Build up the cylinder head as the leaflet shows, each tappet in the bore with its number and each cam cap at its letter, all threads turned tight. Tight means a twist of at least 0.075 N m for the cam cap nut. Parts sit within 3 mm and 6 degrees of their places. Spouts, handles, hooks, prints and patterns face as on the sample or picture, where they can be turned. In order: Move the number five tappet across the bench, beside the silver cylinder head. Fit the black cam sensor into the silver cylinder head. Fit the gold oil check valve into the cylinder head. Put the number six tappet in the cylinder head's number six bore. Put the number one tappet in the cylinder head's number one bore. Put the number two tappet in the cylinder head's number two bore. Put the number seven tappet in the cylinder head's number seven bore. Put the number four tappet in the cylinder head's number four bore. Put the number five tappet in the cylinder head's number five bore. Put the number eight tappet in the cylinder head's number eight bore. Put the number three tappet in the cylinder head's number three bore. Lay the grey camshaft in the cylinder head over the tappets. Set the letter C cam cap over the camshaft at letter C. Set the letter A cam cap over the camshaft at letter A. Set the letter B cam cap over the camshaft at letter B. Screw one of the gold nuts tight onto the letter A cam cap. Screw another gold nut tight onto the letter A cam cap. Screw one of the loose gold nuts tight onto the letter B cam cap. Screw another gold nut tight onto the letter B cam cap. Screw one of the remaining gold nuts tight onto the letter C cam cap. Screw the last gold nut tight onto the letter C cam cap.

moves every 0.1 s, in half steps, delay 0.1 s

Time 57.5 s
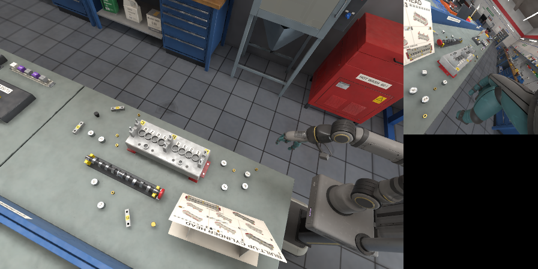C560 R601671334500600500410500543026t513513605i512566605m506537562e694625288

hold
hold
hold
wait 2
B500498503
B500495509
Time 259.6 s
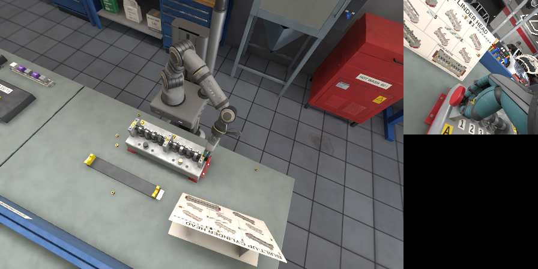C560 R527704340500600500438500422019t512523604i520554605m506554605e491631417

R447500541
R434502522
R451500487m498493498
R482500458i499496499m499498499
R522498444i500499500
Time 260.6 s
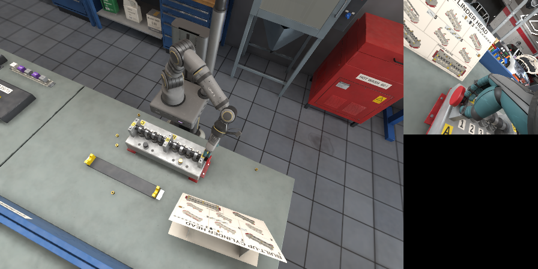C560 R527704341500600500438500422019t514523604i520555605m505555605e491630418

R446500543
R435502520t499500500m499493499
R451502486m500493498
R483500456i499495499m500498500
R522498446i500499500
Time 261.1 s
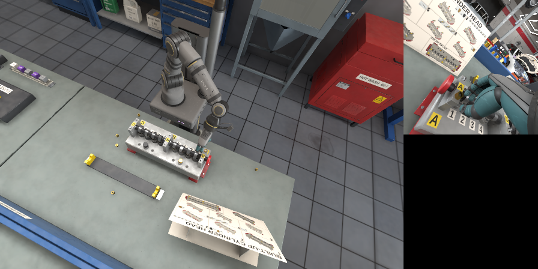C560 R518704343500600500438500422018t513524604i520555605m505554605e487628423

R549496457m500501500
R558494486
R549498513t510506500
R510502543
R473502556t501501500
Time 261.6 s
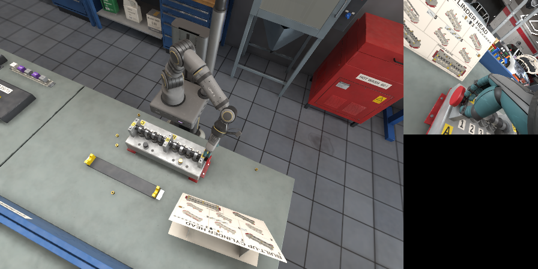C560 R527704340500600500438500422019t513523605i520555606m505555605e491631417

R446502543
R435502524m499493499
R448500511m499493498
Ri499495499m500498500
Ri500499500
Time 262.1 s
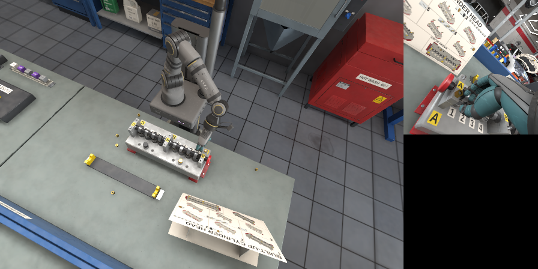C560 R518704346500600499438500421018t513524605i520555606m505554605e487627425

Rm500501500
hold
R498500495
R501500476
R506500454
R530496448
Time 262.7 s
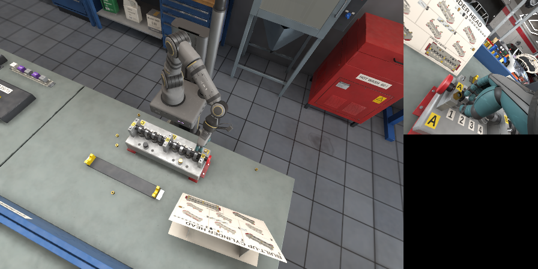C560 R518704343500600500438500422019t513524605i520555606m505555605e487628423

R550494455
R558494486
R549498513t510507499
R510502545t504504499
R473502556t501501500
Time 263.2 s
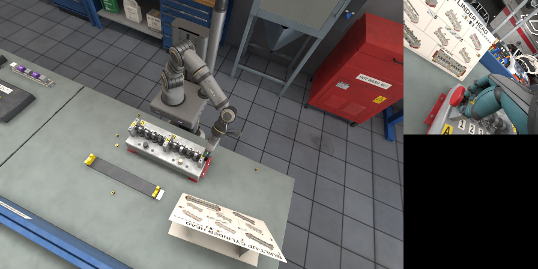C560 R527704341500600500438500422018t514524604i520555606m505555605e491630418

R446502543
R435504520m499493498
R453502486t499500500i498496499m499493498
R481498457m500498500
R522496446
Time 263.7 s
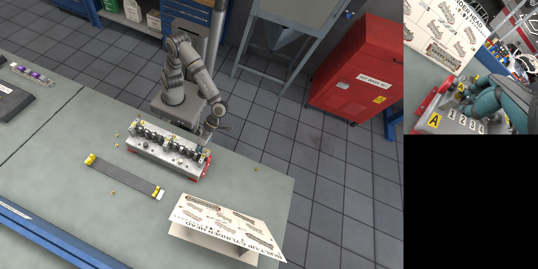C560 R518704343500600500438500422018t513524604i520555606m505554605e487628423

R549494455
R558494486m500501500
R549498513t510506500
R510504543
R473504556t501501500
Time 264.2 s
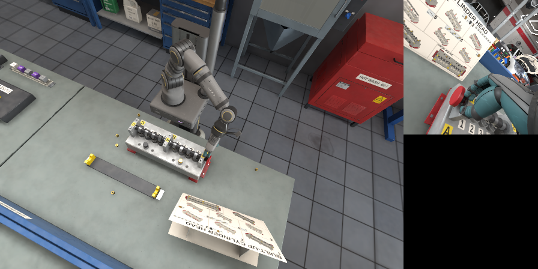C560 R527704341500600500438500422019t513524605i520554605m505555605e491630418

R446502543
R434502522m499494499
R451500487m499492498
R481498457m500498500
R524498445
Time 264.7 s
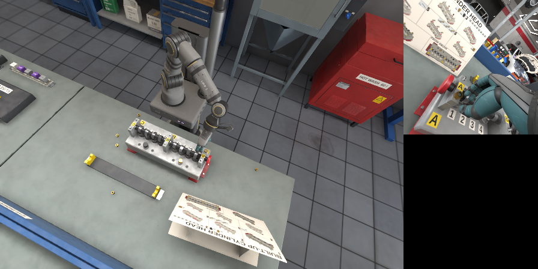C560 R518704343500600500438500421018t513524605i520555606m505554605e487628423

R551496454m500501500
R562496481
R561500503t511507500
R541504522
R521502526t501502500
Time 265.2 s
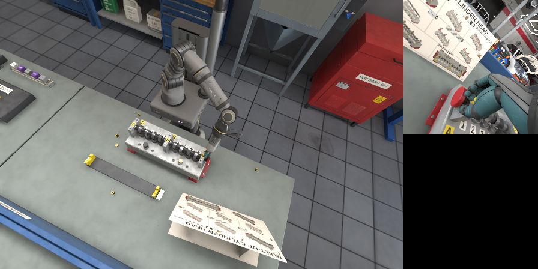C560 R529704339500600500438500422018t513524605i520554605m505555605e492632416

R503502521t499500500
R494500517
R484498515
R479498512
R476500508
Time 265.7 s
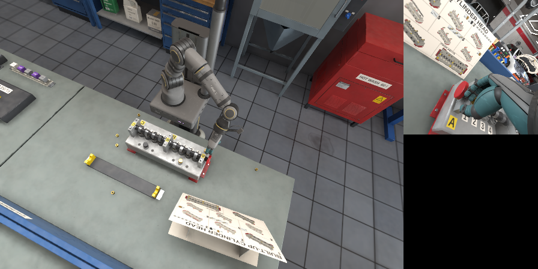C560 R529704343500600500438500421018t513524605i520554605m505555605e492631418

R473500505
R470500503
R469500500
R468500498
R469500496m498504502
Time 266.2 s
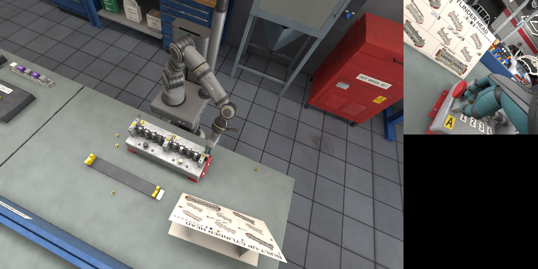C560 R528704343501600499440500420016t513524605i520554605m507550603e490629421

R467502495
R468502493m498508503
R467502495m497510503
Rm497513504
Rm497514504
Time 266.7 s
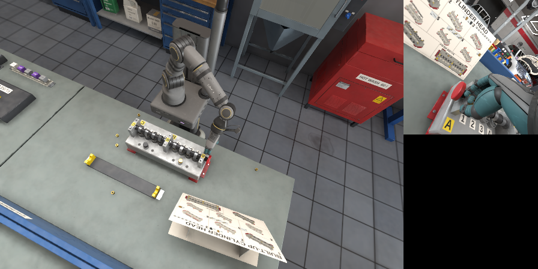C560 R527704342502600499440500420014t513524605i520554605m506547603e490629420

Rm497516504
Rm496518504
Rm496519505
R470502494m495520505
R475500483m495521505
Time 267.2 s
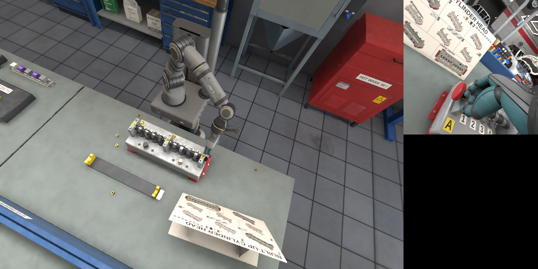C560 R527704342502600499440500420014t513524605i520554605m506548603e490629421

R478498476m494522505
R484494479m494524505
R488490492m496520504
R496480509m503494499
R485478522m505486498
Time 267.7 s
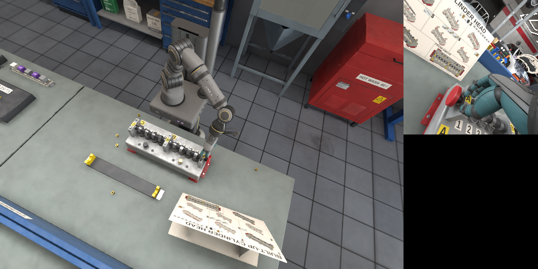C560 R525702339500600500438500422025t513524605i520554605m501569608e490630418

R471482528m504486498
R472486526
Rm501497499
R492496507
hold
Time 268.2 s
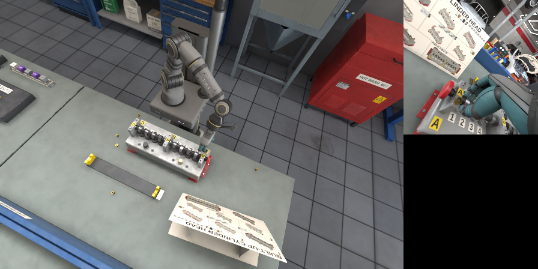C560 R521700344500600500438500422018t513524605i520554605m505555605e487628424

hold
R507480495500496500500t500499500i500502500m500501500
R522466486500490500500t500497500i500503500m500503500
R555468473500476500500
R583490462500464500500
R604518455500456500500
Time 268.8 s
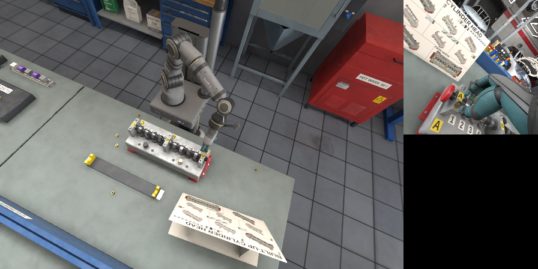C560 R527695341500600500445500417023t512522605i520557605m505557605e490629421

R613540455500454500500
R615556460501452498500
R614566466499452497500
R615570473499452497500
R616572480498452499500e545558444
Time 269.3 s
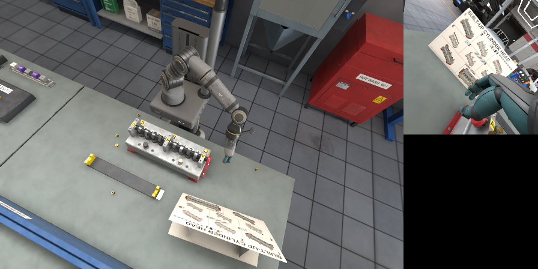C560 R549704333499600501473500404024t512521605i520557605m505558605e497636410

R619572488498452499500
R618572495499452497500
R617572501499454497500
R616572507499454497500
R612576512498456499500
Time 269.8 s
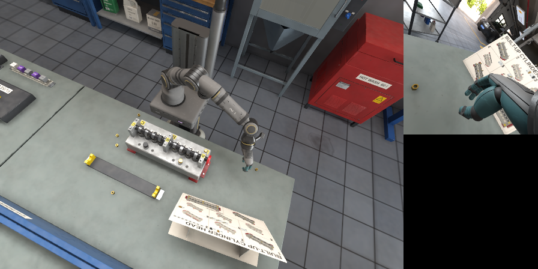C560 R577721330499600500511500401024t512521605i520557605m505558605e510653398

R605576513499458497500
R583566511501466498500
R562552510501476498500
R535530506498486499500
hold
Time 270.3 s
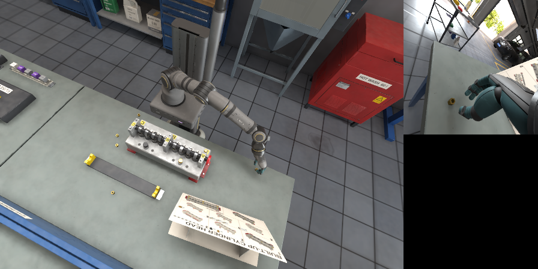C560 R596735333500600501536501407024t512521605i520557605m505558605e520668395

hold
hold
R497514501
R499530502
R499542502
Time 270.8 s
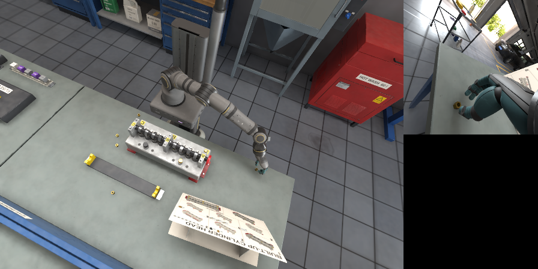C560 R598737333500600499538500407024t512521605i520557605m505558605e520669395

R500538500
R498524499
hold
hold
hold
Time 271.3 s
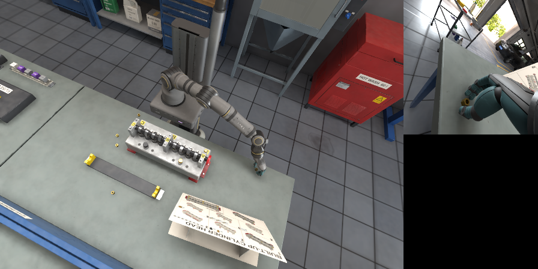C560 R598744333500600500538500407024t512521605i520557605m505558605e521672395

Rt500504500i500497500m500497500
Rt500506500i500494500m500495500
Rt500506500m500495500
Rt500505500i500494500m500494500
Rt500505500i500494500m500494500
Rt500505500i500494500m500494500
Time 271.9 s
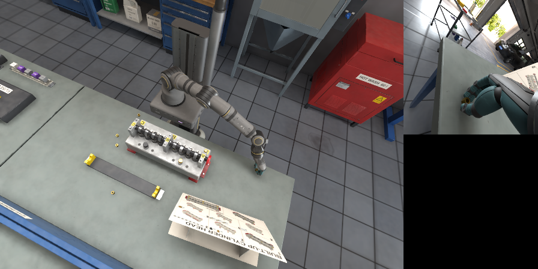C560 R598744333500600500538500407010t513528605i520550606m505550606e521672395

Rt500500499i500499500m500494500
Rt501505498i500497498m500498498
Rt501506498m500499498
R497496501i500498499
R494478499
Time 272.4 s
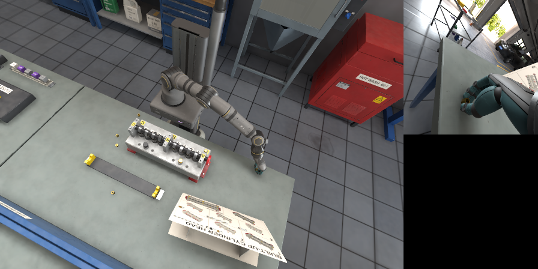C560 R598744333500600500538500407008t513528605i520548605m506549605e521672395

R485456499501504498500
R459434498501512498500
R432422498500520500500
R410418499502526501500
R397420497502530501500
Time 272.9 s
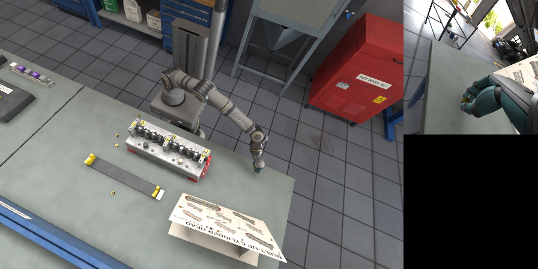C560 R588731333500600500529500404008t513528605i521549605m506549605e515659397

R391426496502530501500
R389428495500530500500
R389430495500528500500e437434530
R388430497500526500500
R386432496501522503500
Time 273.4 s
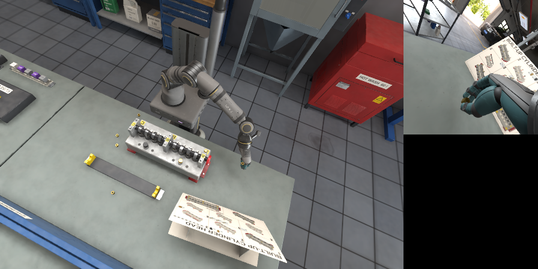C560 R565715332501600500508499400008t513528605i521549605m506549605e501642403

R386432496501520503500
R386432496502516501500
R386434496502514501500
R385436495500510500500
R385444495500510500500
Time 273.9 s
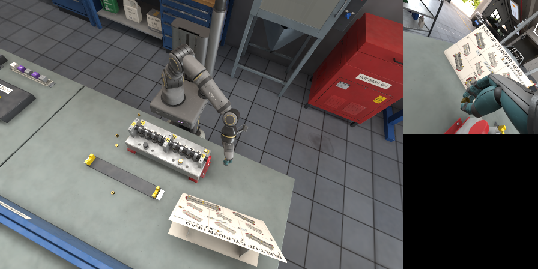C560 R543702331500600500496500400008t513528605i521549605m506549605e491634412

R385466495
R388490497502506501500
R406510497
R430518497
R459516498
